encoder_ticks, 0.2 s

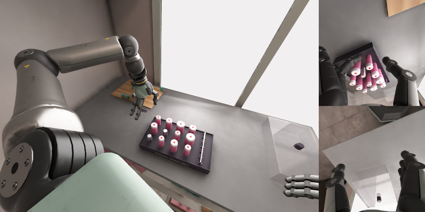R joints 129 48 -124 122 -74 20 69, 453 -252 149, 0 0 -100, 0 100 0, 126, tips 0 -75 145, 23 74 147, 0 74 147, -23 74 147. L joints 123 80 -116 115 -82 13 -64, 450 402 128, 12 -18 -98, 98 -15 15, 50, tips 0 35 145, 23 -101 131, 0 -33 147, -23 -99 133. Torso joints 637. Base. Head 40 44. Camera 117 54 588, 55 47 -69, 65 -76 0
3521,2590,636,3433,1208,2274,2835,126,0,-75,145,23,74,147,0,74,147,-23,74,147,3453,2960,728,3354,1111,2191,1320,50,0,35,145,23,-101,131,0,-33,147,-23,-99,133,637,0,0,2048,2506,2544

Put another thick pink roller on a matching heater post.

3521,2590,636,3433,1208,2275,2835,126,0,-75,145,23,74,147,0,74,147,-23,74,147,3438,2943,727,3272,1110,2131,1187,50,0,35,145,23,-103,129,0,-34,147,-23,-103,129,637,0,0,2048,2506,2544
